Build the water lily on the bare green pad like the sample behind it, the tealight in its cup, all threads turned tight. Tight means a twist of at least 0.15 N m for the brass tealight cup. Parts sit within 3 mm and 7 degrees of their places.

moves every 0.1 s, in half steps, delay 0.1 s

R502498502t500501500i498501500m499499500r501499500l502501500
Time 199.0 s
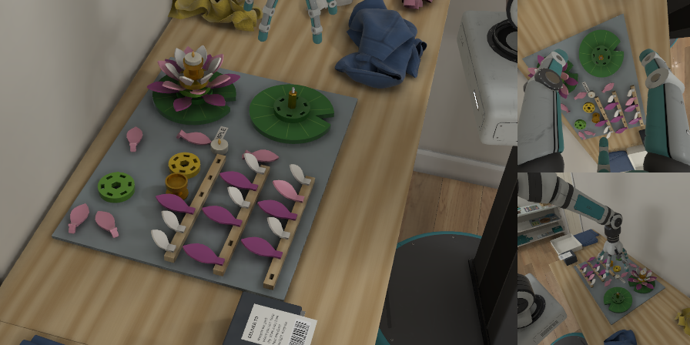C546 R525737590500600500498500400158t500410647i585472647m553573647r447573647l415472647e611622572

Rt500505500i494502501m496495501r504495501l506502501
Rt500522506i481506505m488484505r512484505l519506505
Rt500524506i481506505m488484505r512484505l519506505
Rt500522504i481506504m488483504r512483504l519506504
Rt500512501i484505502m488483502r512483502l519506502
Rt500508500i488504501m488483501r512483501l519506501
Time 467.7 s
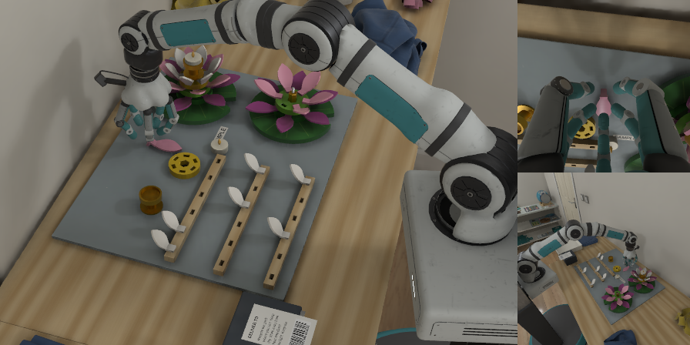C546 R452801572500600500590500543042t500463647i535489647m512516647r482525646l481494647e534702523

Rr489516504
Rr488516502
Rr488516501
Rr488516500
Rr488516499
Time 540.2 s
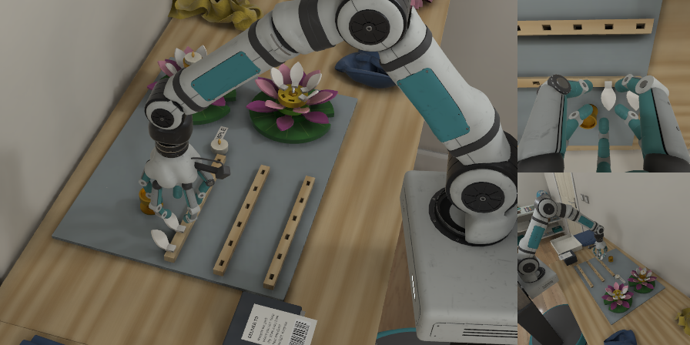C546 R470795509500600501405501468053t500459647i539487646m516522647r479530647l475491647e549669493

R500502496
hold
hold
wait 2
R502498504
R502498504500498500500
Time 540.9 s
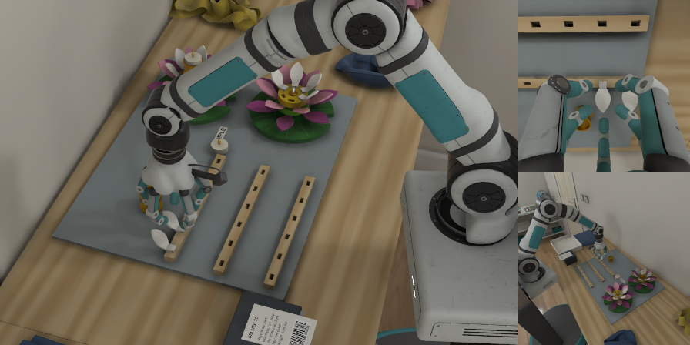C546 R470796509500600500405500468053t500459647i539487646m516522647r479530647l475491647e549669493

R502498504
hold
hold
hold
R502510500
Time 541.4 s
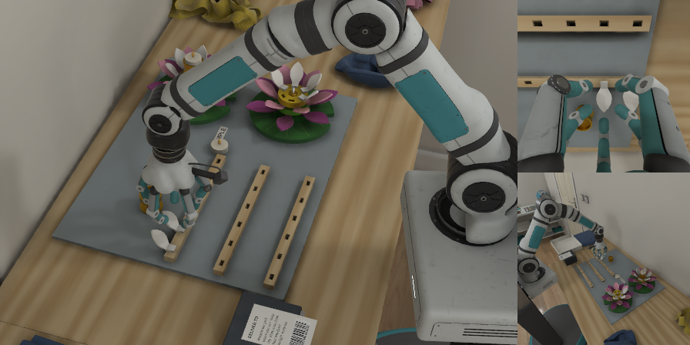C546 R470796509500600500405500468053t500459647i539487646m516522647r479530647l475491647e549669493

R502522500
R502526500
R502522500
R502518500
R502514502
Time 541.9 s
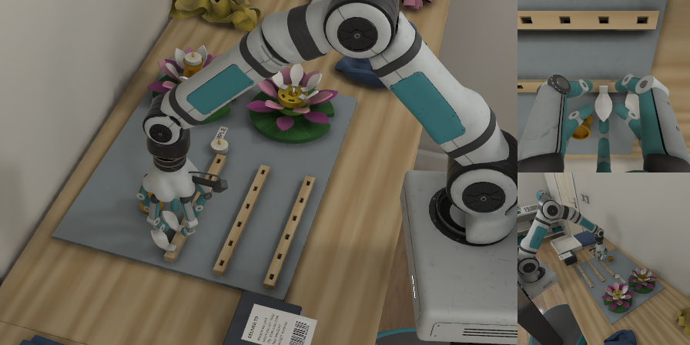C546 R470802509500600500405500468052t500459647i539487646m515520647r479530647l475491647e546672494

R502508502m500501500
R502506500m501504501
Rm502508501
Rm503511503
Rm504514504
Rm506517505
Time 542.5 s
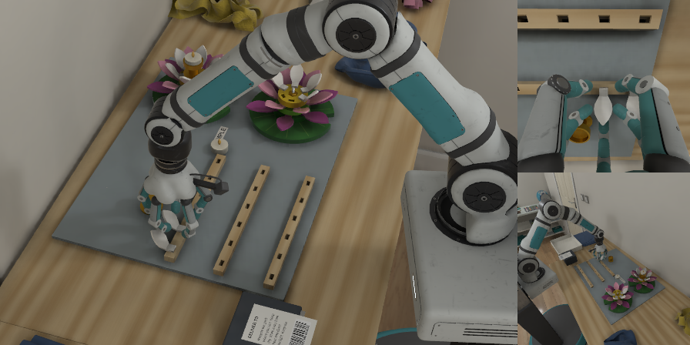C546 R470803509500600500405499467051t500459647i539487646m514519645r479530647l475491647e546672494

Rm506518505
Rm507519504
R498504498m496499502r506492500l508503500
Rm494495500
Rm494495500
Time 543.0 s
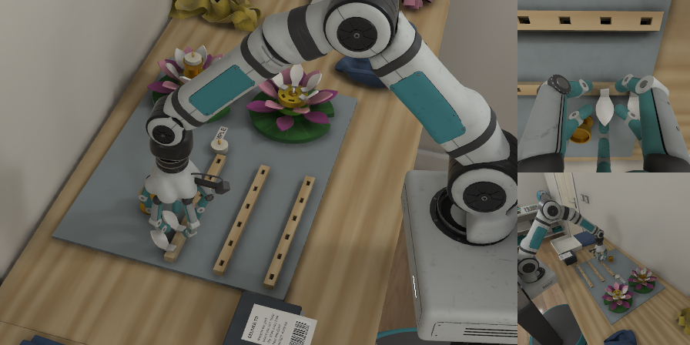C546 R471802509499600499406499467050t500459647i539487646m514520648r481527647l477493647e546672494

Rl506502499
Rm495498500l509504497
Rm495497500l512506496
Rl513508494
Rm494496499l514509492
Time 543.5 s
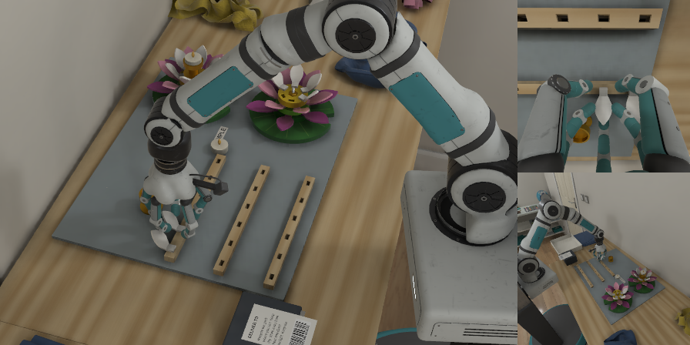C546 R470803509499600500405499467043t500459647i539487646m512517649r485522647l481493648e545672494

Rl514510491
hold
hold
Rm499500498l498499501
Rm501502498l496498501
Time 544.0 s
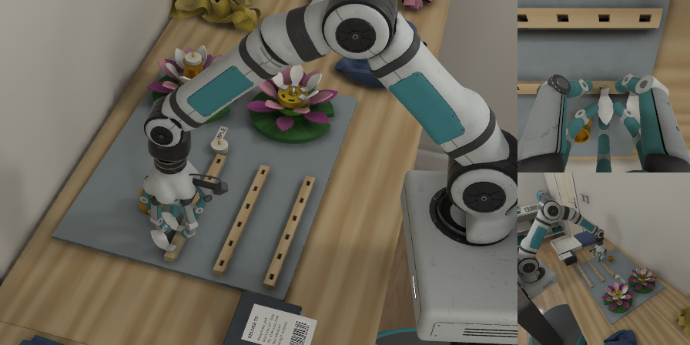C546 R470803509500600500405500468044t500459647i539487646m513518651r485522647l485495646e545672494

Rm502504499l494498502
Rm501503498l496500501
R502502500m500501498l499502500
Rm498499497l503504499
hold
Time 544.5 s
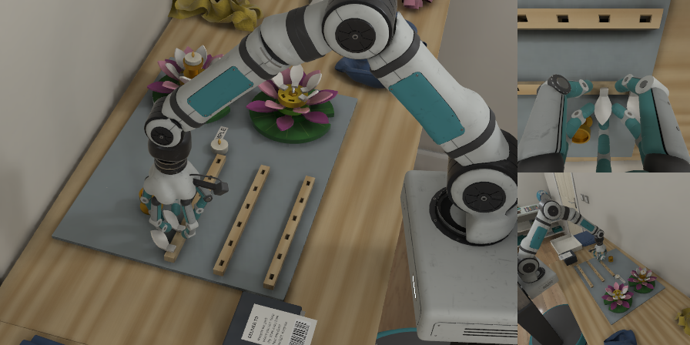C546 R470803509500600500405500468043t500459647i539487646m512517646r485522647l478492648e545672494

hold
Rm498497501l507503497
Rm495493500l511505495
Rl514507493
Rm495493499l514508493
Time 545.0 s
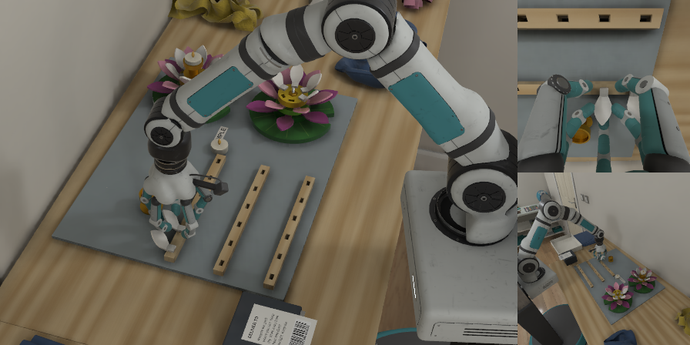C546 R470803509500600500405500468042t500459647i539487646m512516647r485522647l480492648e545672494

Rm493492497l514509492
Rm497498498r494508500l505505495
Rm499501498l499502498
Rm502506499l493499499
Rm504508499l490497501
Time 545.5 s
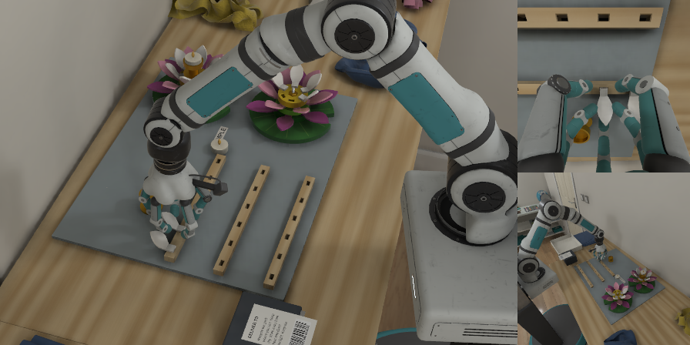C546 R470803509500600500405500468047t500459647i539487646m513516649r481526647l482494645e545673494

Rm504508500l488494503
Rm506508501l495496503
Rm506505503l502499501
Rm503499502l505501500
Rm499491501l505502500
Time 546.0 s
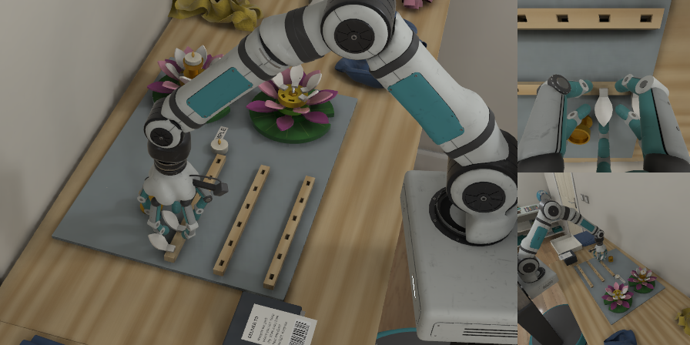C546 R470803509500600500405500468055t500459647i539487646m518524649r479530647l474490648e545673494

Rm498491500l503501500
Rm496491499
Rm497499499l500500499
Rm499504498l499500499
Rm500506499
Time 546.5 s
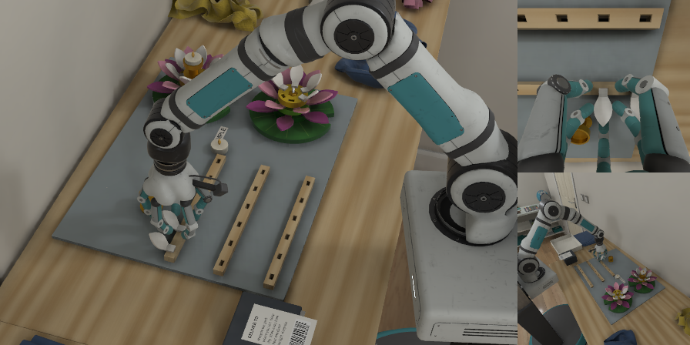C546 R470803509500600500405500468050t500459647i539487646m515515649r479530647l477491647e545673494

Rm501504499
Rm502506500
Rm503507500
R502500500m504507500
Rm504506501
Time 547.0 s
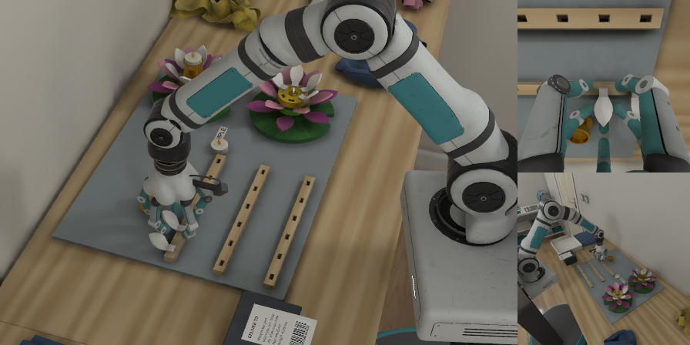C546 R470803509500600500405500468053t500459647i539487646m514521647r479530647l476491647e545673494

Rm504503502
Rm503499503
Rm500494501
Rm499491501
Rm499495499r502497500l503502500
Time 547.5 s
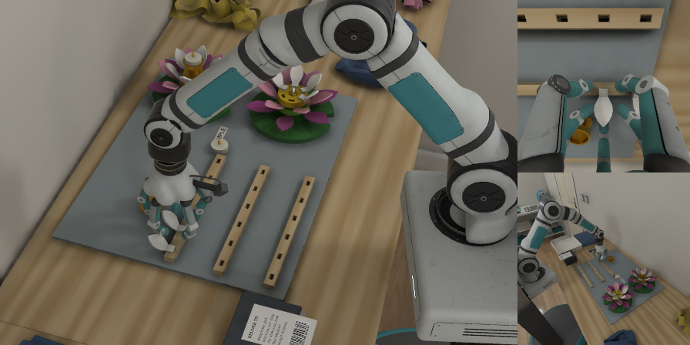C546 R470803509500600500405500468055t500459647i539487646m518523649r479530647l476491647e545673494

Rm493492498r506492500l506503500
Rm494496498
Rm495497498l505502500
Rm493497497l508504498
Rm490497495l511505496
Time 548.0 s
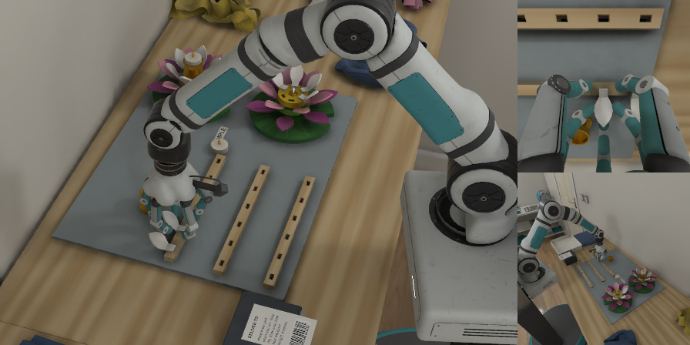C546 R470803509500600500405500468044t500459647i539487646m514516648r484523647l479493648e545673494

Rm488496494l513506494
Rm487495493l515507492
Rm487493493l515508491
Rm487492493
hold
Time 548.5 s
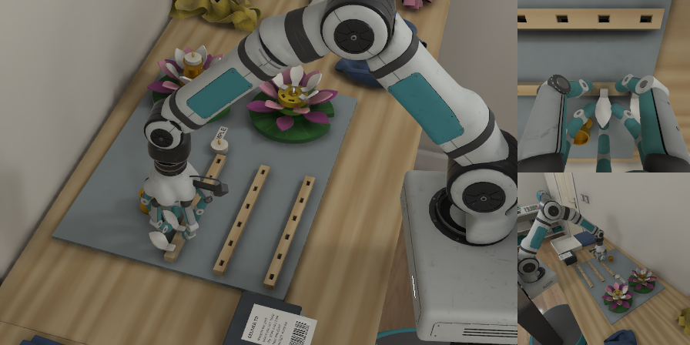C546 R470803509500600500405500468042t500459647i539487646m511516646r485522647l482494647e545673494

hold
R500484502
R500468502
R502444504
R509426511500498500500
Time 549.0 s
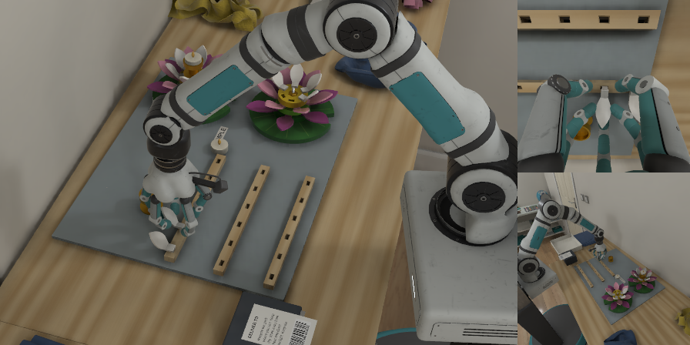C546 R470800509500600500405500468041t500459647i539487646m509516646r485522647l482494647e547671494

R523416536498492500500
R538420561498488500500
R552442586500482502500
R562466603500478502500
R564484611500476502500
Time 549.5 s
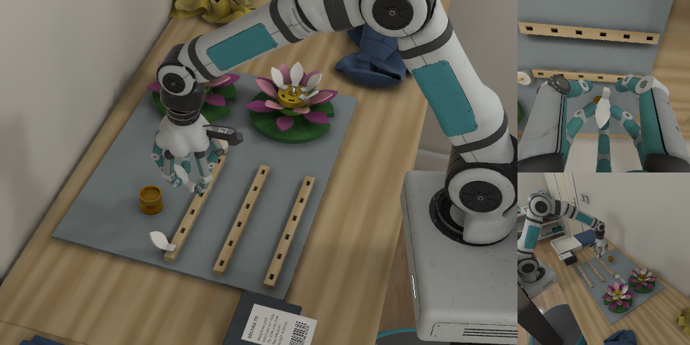C546 R479780524498600500410498457042t500459647i539487646m508517646r485522647l483493647e562661498

R566496610500476500500
R566500610500476500500
R566500610500476502500
R564498611500476502500
R566498608502476502500
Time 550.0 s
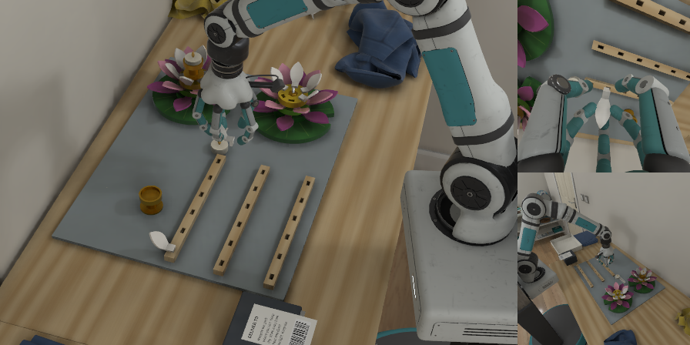C546 R497779555497600498422496438042t500459647i539487646m508517646r485522647l483493647e569661508

R566500608502476502500
R564498609502476502500
R564498609502476502500
R562502605500476502500
R552512588500480502500
